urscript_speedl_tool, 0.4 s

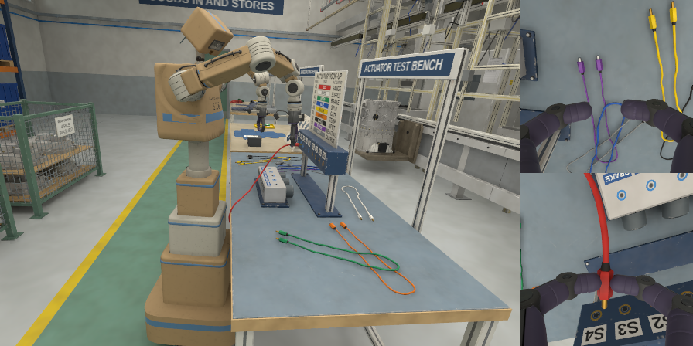R 160 265 1191, 8 100 -2, 24 0 97, 7, tips 0 -13 131, 0 11 130. L 20 310 1713, 0 100 0, -27 0 96, 25, tips 0 21 130, 0 -21 130. Base. Camera 550, 2 32 95, 100 -5 0

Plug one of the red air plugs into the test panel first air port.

speedl(in_tool([0.002, 0.007, -0.002, 0.01, 0.00, 0.00]), a=5) # right
rq_move(255) # right
set_thumb([0.000, 0.010, -0.008]) # right
set_index([0.000, -0.015, -0.013]) # right
speedl(in_tool([-0.002, 0.007, 0.002, 0.01, 0.00, 0.00]), a=5) # left
rq_move(204) # left
set_thumb([0.000, 0.000, 0.000]) # left
set_index([0.000, 0.000, 0.000]) # left
set_base([0.008, 0.287, 0.404])
